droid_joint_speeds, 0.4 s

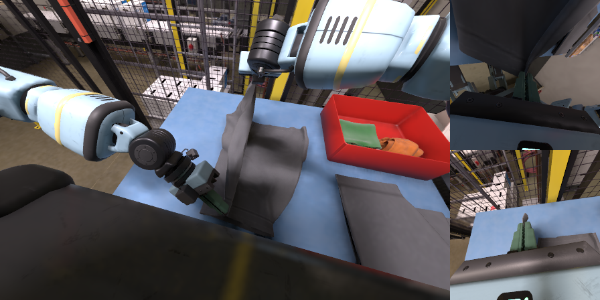R joints 133 5 -108 76 -119 59 -100, 688 41 243, 76 11 -64, 12 -99 -3, 3. L joints -52 131 57 139 110 -23 72, 277 50 121, -23 -74 -64, 22 -68 70, 3. Torso joints 407. Base. Head 14 54. Camera 184 17 503, 56 14 -81, 25 -97 0

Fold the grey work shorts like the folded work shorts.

[0.00, 0.00, 0.00, 0.00, 0.00, 0.00, 0.00, 0.99, 0.00, 0.00, 0.00, 0.00, 0.00, 0.00, 0.00, 0.96, 0.000, 0.000, -0.148, 0.000, 0.00, 0.00]
